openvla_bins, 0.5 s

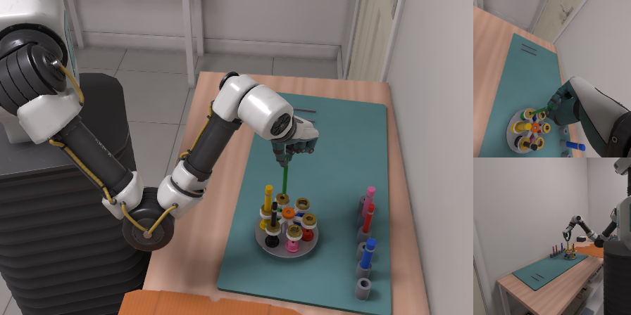R 103 2 1089, 1 72 69, 60 -56 57, 0, tips 15 37 124, 16 55 125, 7 45 63, -10 42 56, -22 42 51. Base. Camera 970, 0 -72 -69

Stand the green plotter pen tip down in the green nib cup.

128 129 130 128 127 127 0 128 128 128 128 128 128 128 128 128 128 128 128 128 128 128 128 128 128
